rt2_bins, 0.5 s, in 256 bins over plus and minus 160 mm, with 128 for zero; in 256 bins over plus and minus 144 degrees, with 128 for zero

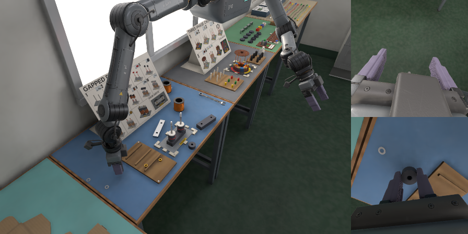R 100 -773 47, 0 -1 -100, -80 60 0, 31. L 563 0 175, 71 0 -71, 0 -100 0, 94. Base. Camera 647 -1016 799, -52 54 -66, 73 68 -1

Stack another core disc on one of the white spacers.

0 131 163 199 128 128 133 181 128 128 128 128 128 128 0 128 128 128
